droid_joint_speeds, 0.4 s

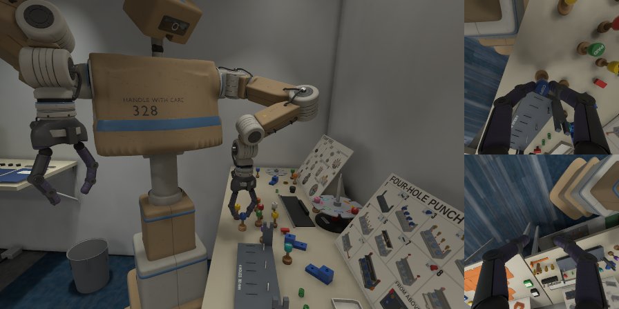R joints 130 32 -125 120 -63 22 48, 345 -251 1089, 1 0 -100, -57 82 0, 40, tips 0 -29 146, 0 28 147. L joints 81 28 -117 126 -68 -25 95, 237 211 876, 0 -1 -100, 0 100 -1, 18, tips 0 19 145, 0 -16 146. Torso joints 598. Base. Camera 894 -168 1291, -86 44 -26, 45 89 1

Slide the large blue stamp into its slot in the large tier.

[0.00, 0.00, 0.00, 0.00, 0.00, 0.00, 0.00, 0.68, 0.000, 0.000, 0.000, 0.000, 0.000, 0.000, 0.50, 0.67, 0.09, 0.16, -0.08, 0.50, 0.02, 0.97, 0.000, 0.000, 0.000, 0.000, 0.000, 0.000, -0.001, 0.000, 0.000, 0.000]
